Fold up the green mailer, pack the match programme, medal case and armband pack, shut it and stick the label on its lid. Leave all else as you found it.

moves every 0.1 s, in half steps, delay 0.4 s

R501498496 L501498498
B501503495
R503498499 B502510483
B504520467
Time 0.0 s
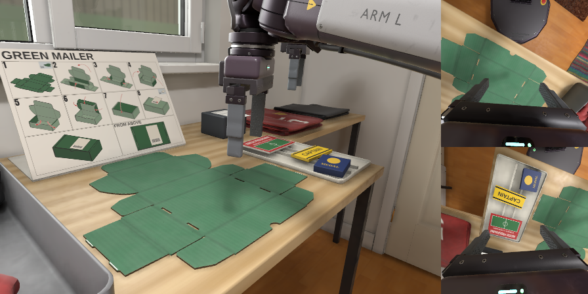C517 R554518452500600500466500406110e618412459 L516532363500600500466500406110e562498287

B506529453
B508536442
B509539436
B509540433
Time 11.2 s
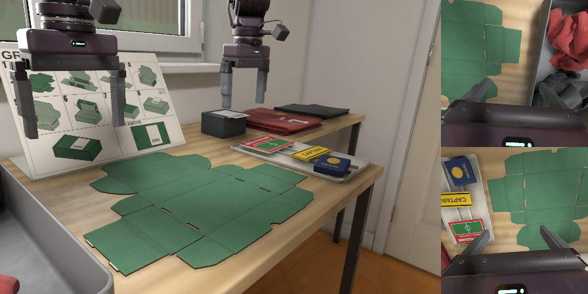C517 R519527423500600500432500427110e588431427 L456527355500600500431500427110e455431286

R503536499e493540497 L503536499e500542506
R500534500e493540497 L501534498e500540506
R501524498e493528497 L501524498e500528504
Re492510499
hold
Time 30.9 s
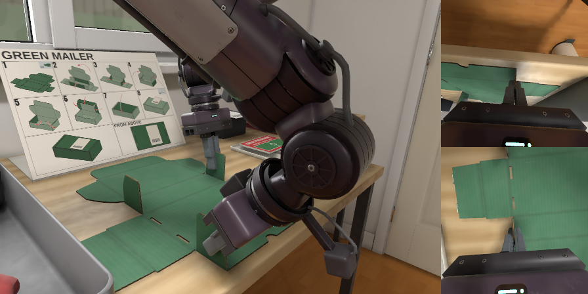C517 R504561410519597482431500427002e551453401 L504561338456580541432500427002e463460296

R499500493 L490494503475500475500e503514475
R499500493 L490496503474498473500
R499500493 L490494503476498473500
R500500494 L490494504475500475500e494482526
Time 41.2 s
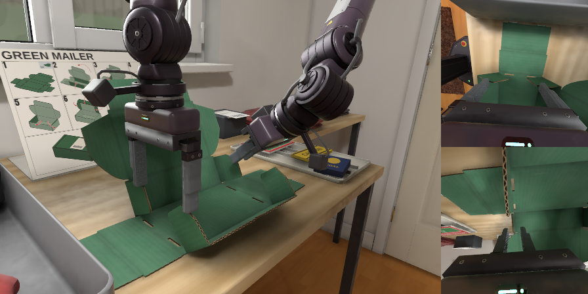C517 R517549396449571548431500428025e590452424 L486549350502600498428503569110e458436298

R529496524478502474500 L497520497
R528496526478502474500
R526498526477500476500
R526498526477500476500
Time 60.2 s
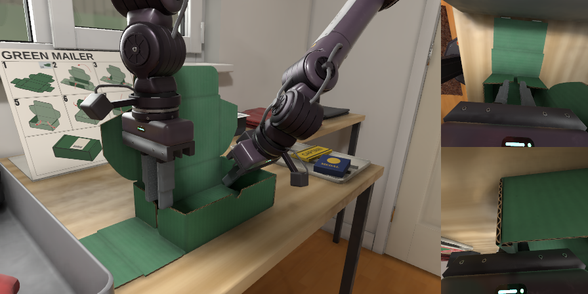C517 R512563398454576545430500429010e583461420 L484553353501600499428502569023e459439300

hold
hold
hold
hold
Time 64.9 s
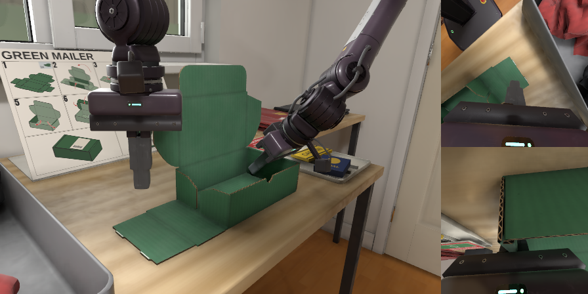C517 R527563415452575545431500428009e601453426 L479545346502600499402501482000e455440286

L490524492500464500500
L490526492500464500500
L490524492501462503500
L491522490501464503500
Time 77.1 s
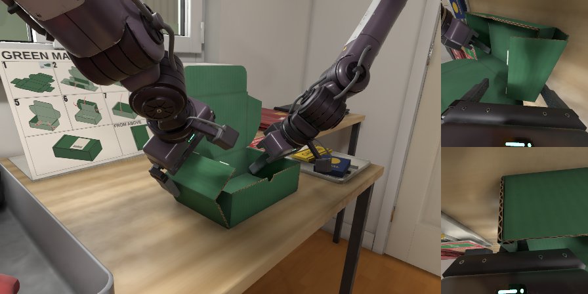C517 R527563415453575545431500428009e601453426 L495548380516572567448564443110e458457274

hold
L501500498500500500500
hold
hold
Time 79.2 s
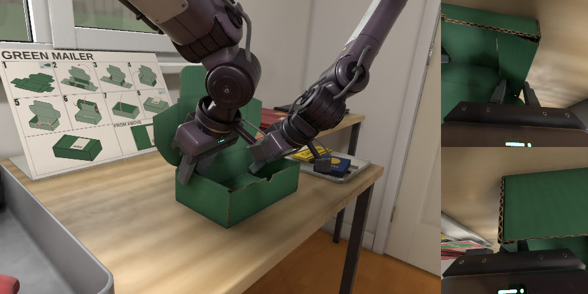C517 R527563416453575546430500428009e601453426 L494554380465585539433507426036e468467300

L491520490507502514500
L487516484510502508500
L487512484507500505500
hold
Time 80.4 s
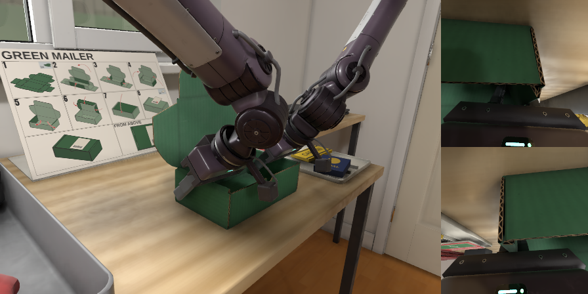C517 R527563415452575545431500427009e601453426 L492561378450575544432497427035e470466304

L500500500499498502500
hold
hold
hold
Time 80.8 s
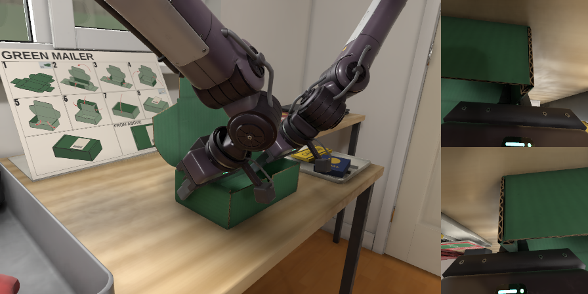C517 R527563415452575545431500427009e601453426 L491561378452575546432501427012e469465303

hold
L502504501499498502508
L500508500
L500516500
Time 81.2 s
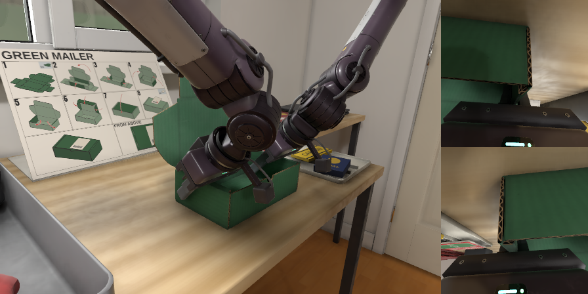C517 R527563415452575545431500428009e601453426 L491561378452575546432501427010e469465303

L499524497500496500508
L501530498500498500500
L500532500e514516508
L498530499500500504508e513516505
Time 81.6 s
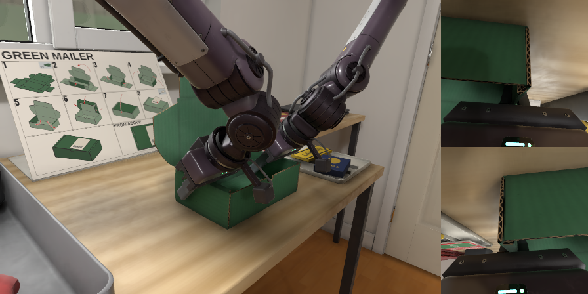C517 R527563415452575545431500428009e601453426 L491561378451574546432500427011e469465304

L498528499502498505500e512514507
Le510508513
hold
hold
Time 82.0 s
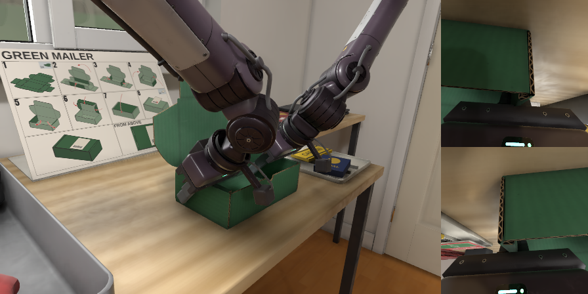C517 R527563415452575546431500428009e600453426 L491563378453576545432501427012e469467302

hold
L497512501503498508490
R496504494 L496502499
R482504480e494520493 L483500483
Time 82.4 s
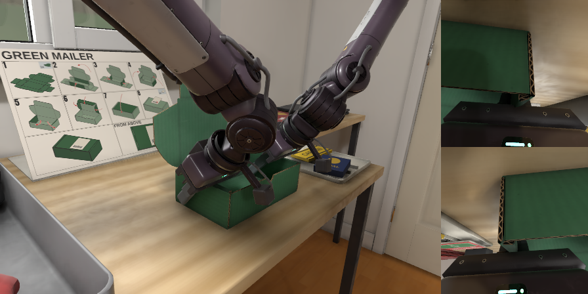C517 R527563415452575546431500428009e601453426 L491563378454577544432501426012e469468301

R465504463e495542485 L469502464503500508500
R457504451e488546482 L460502454504502506495
R461504452 L460502454505502504495
R474504468 L475502471
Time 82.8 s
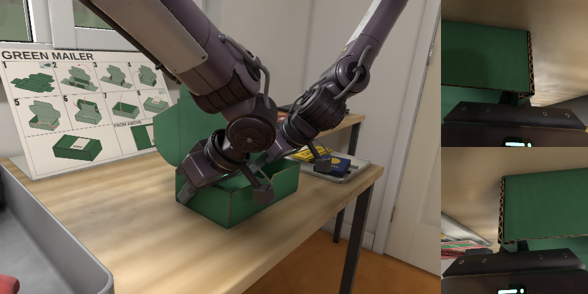C517 R526563415452575546431500427009e601455425 L490563376453576544432501426009e468467300

R490504487
L499502497
hold
hold
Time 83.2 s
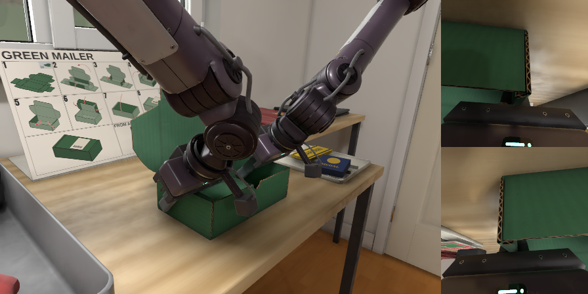C517 R519563406452575546431500427009e599462423 L483563368453576545432501427009e463461295

hold
L500508500502500505507
L500514500
L500520500505500504500
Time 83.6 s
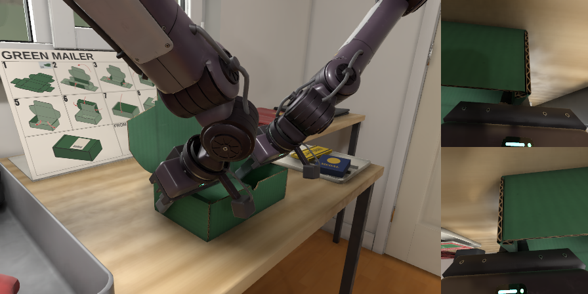C517 R518563406452575545431500427009e599462423 L483563368453576545432501427009e463461295

L498526499
L498528499e510512513
L499528497503500503507e508514507
Le510512513
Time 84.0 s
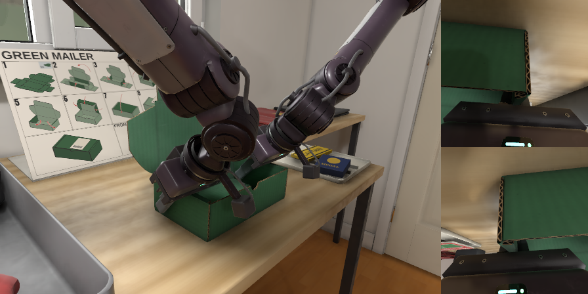C517 R519563406452575545431500427009e599462422 L483563368453576544432500427009e464461295

hold
R497504497
hold
hold
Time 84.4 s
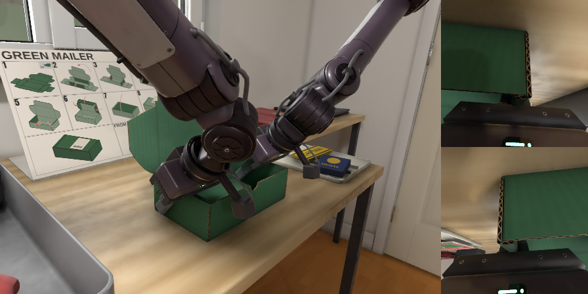C517 R519563406452575546431500427009e599462422 L483563368453576544432500427010e464463294

R497510497501500503521 L498520499506500507520
R497518497 L498516499
R499522497505500498500 L497518497500500511500
R500526500511500494500 L497520497497500514500
R502528501514500491500 L497522497493500517500
R502526501514502491500 L497522497493500519500
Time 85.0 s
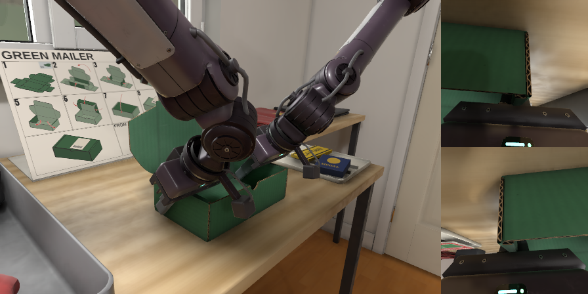C517 R519563406452575545431500427009e599462422 L483563368453577544432500427010e464463293

R500524500513502494500 L498522499497500514500
R496524499
hold
hold
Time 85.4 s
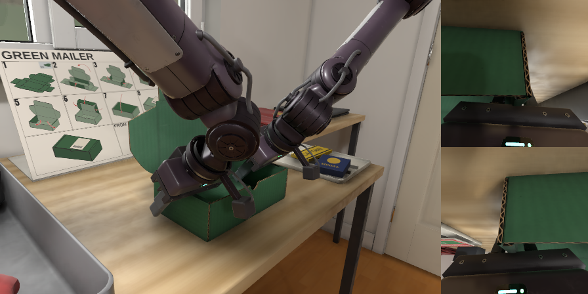C517 R519563407457576549432509427030e599464421 L483563367448576539432491428030e466467293

hold
R497508492493504497540 L503508497496498494515
R500492489480504492540e534514496 L507492494491496479500e496512466
R501472492476504490540e532508495 L507470492491494475500e497508464
R506456490475504488540e524506494 L511454489490496472500e497504471
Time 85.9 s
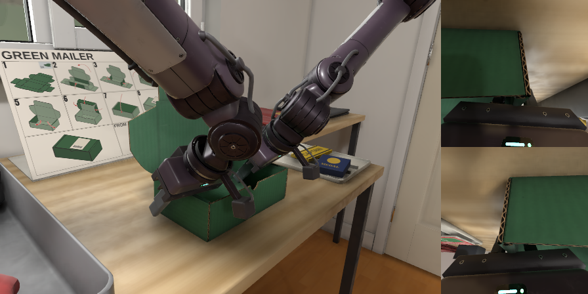C517 R519563407459576550433511427030e599465421 L483563367448576539431490428030e466467293

R513452488474502483540e506504496 L512450485484498470500e498500488
R514450491474502479540 L510448487481500471500e500494506
R516450493475500477540 L508448486480502475500e497486514
R519452495479496477540 L506450481479506477500e492478514
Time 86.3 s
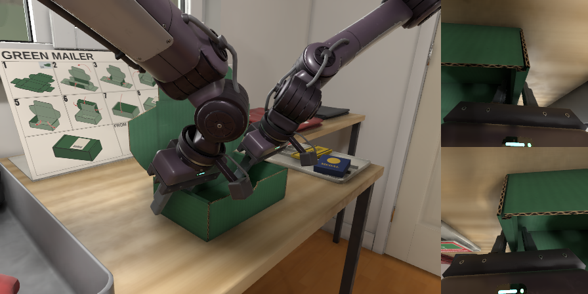C517 R519560405466587536432504427032e607468420 L484560367463587531431497427038e465469285

R527458498487488480540 L503458475486516481500e482468497
R532466500492480482500e493476512 L499466470493524484500e477460478
R536474506494474487500e505464515 L495472464499530487500e478466457
R538482513497468490500e519458518 L493476465503534488500
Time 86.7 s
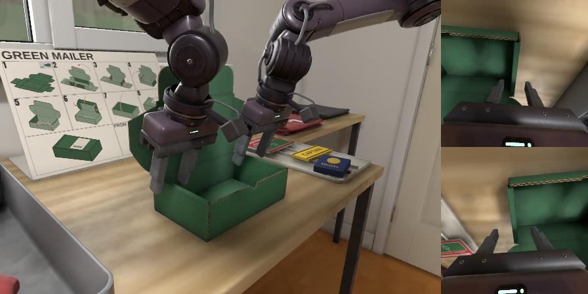C517 R523550403480596518433500426070e604466421 L486549364483597519430501428045e463466286

R542488514501464492500e524460516 L493480465504534489500
R542488514501464492500 L494480465505534487500
R542488514500466494500 L494480465505536487500
R542488514500466494500 L492482467506536490500
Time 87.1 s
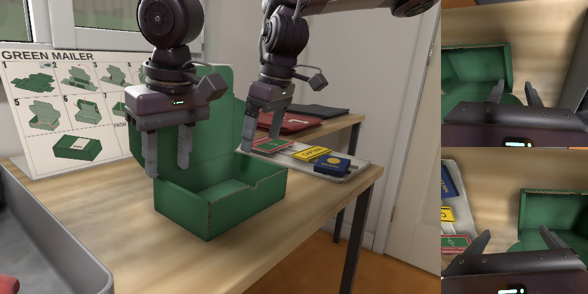C517 R530543405489599510446502416110e606459424 L486541357497599516418507444045e459459277

R539488520500466494500 L488484476510532491500
R537490526501466492500 L489486485514530493500
R535496537501466492500 L487490495519528497500
R531500547500464494500 L483494504525526497500
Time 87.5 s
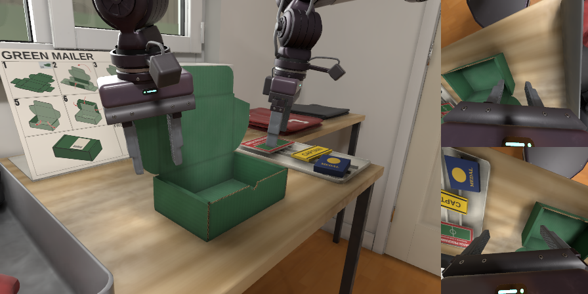C517 R539540408492599508471505404110e613453426 L484537350511598519407517468045e457455265

R529500552500464494500 L481496510529524498500
R527500556500466494500 L482494512529524498500
R526502558501466492500 L482494512529524498500
R525504557501466492500 L482496512529522498500
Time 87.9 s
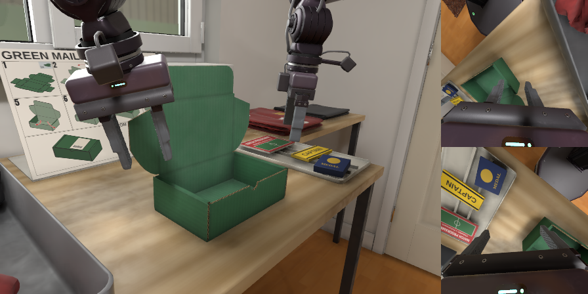C517 R547539415495600506498506400110e620449425 L481534348520594528403523493045e458453255

R518504559500466494500 L483496510529522498500
R506508561500464494500 L482494512530524499500
R485514561500464494500e453500509 L483494510529524498500
R463520561500466494500 L483494510529524498500
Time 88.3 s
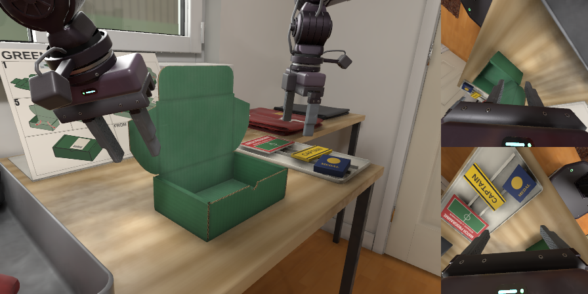C517 R552539428499600506526506404110e623447425 L476533351528586543404524516045e460452249

R445524562502466494500 L483492510529524497500
R434528562503464493500 L484492509529524497500
R430528563503464493500 L484494509529524498500
R434526558502468494500 L484494507529522498500
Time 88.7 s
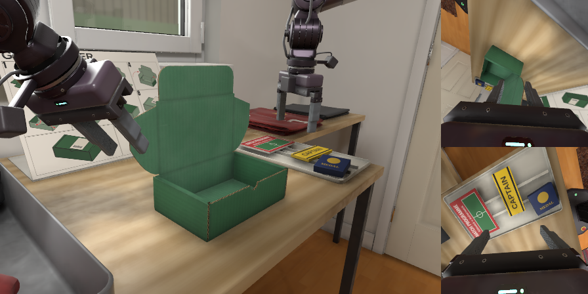C517 R551542442503600505551503414110e615447427 L472532353539574554410519538045e461452247

R463516535501480496500 L486490507529522498500
L486492507526522500500
R503498499 L494494504517514500500
hold
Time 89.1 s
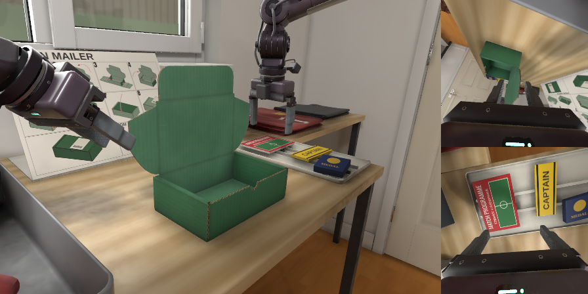C517 R537548456506600507572500431110e593451426 L468531356551561561419510558045e460454249

hold
hold
L500498500
hold
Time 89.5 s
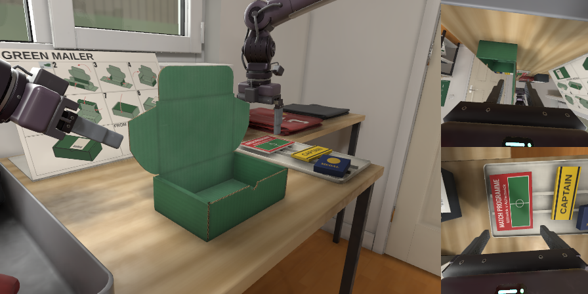C517 R534550460507599508576500435110e590451425 L466529357559550563427500568045e460455253

L502498501
R505498498
hold
L503498499
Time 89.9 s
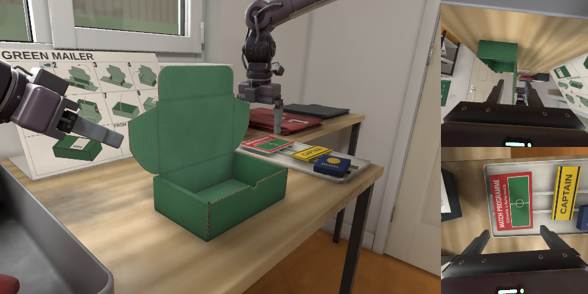C517 R533550459507599508576500435110e590451425 L465529357559550563427500568045e460455253

hold
hold
R501526498
R501554498500502500500
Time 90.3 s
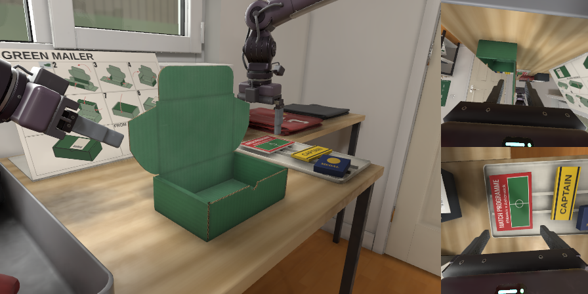C517 R534550459507599508576500435110e591451425 L466529358559550563427500568045e459455253

R501556496
R501542498
R503530499
R504520500
R503508499
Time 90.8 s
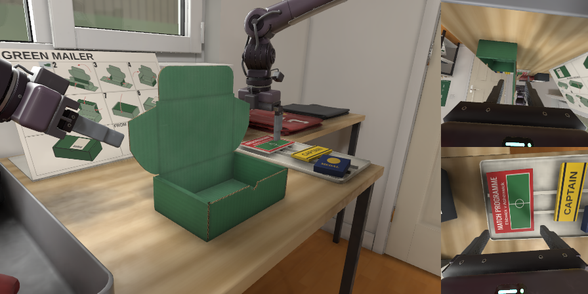C517 R534557459507599508575499434110e587455423 L466529358559550563427500568045e459455253

hold
hold
R503498497499500502485
hold
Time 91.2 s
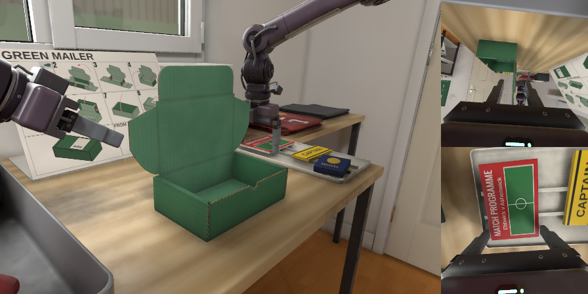C517 R534564460507599508575500434110e585458421 L466529358559550563427500568045e459455253

hold
hold
hold
hold
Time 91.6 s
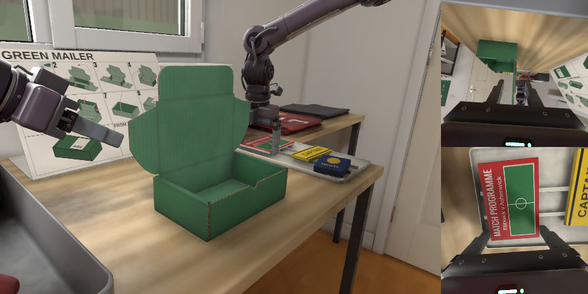C517 R534564459507599508575500434110e585458421 L466529358559550563427500568045e459455253

R501494498
R500464496502500501500
R500434489
R502426473502502501500e531464519
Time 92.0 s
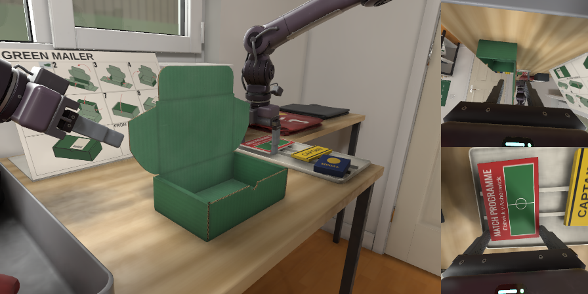C517 R534564459506599508575500434104e585458421 L466529358559550563427500568045e459455253

R504440452501502503500e530470516
R513458434501500503500
R525474422501500503500
R546486417501502503500
